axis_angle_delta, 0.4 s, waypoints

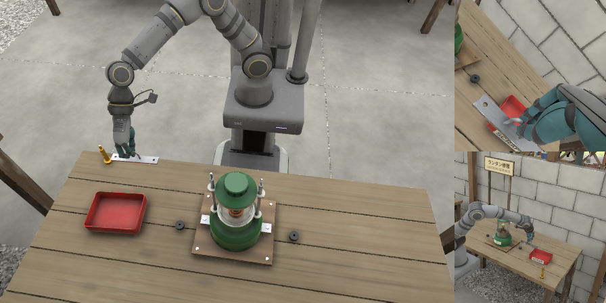R 451 -313 198, -1 0 -100, 100 1 -1, 1, tips 13 31 105, 18 44 106, 4 46 105. Base. Camera 907 44 868, -59 -11 -80, -15 99 -2

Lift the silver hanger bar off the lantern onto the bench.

position: -2.2 -2.8 -11.0; rotation: -0.88 0.47 -0.06 0.1; gripper: 0.0; thumb: 0.1 0.9 -0.2; index: 0.0 -0.5 -0.2; middle: 0.0 -0.3 -0.2
base: 0.0 0.0 0.0
